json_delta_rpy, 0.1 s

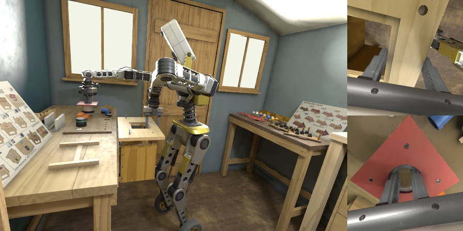R 566 -400 976, 0 0 -100, -70 72 0, 20. L 261 10 921, 0 1 -100, -97 25 0, 58. Base. Camera 713 891 1251, -55 -80 -25, -84 54 10

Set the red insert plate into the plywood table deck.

{"right": {"grip": 0.29}, "left": {"position": {"x": 1.3, "y": 0.7, "z": -4.8}, "grip": 0.43}}
